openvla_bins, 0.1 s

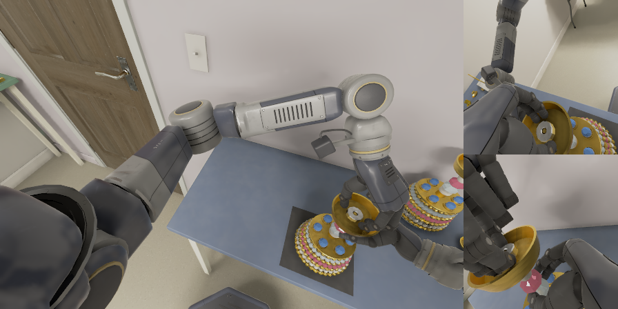R 263 170 483, -91 19 37, 11 -76 65, 22, tips 15 28 124, 24 64 125, 6 67 125, -10 43 56, -22 42 51. L 255 119 418, 0 65 76, -52 -65 55, 34, tips 17 -22 124, 24 -70 125, 6 -72 125, -9 -40 59, -22 -40 53. Base. Camera 627, 0 -65 -76

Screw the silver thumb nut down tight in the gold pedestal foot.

128 128 128 128 128 128 19 128 128 128 128 128 128 128 128 128 128 128 128 128 128 128 128 128 128 128 104 100 94 128 128 128 128 128 128 128 128 128 128 128 128 128 128 128 128 128 128
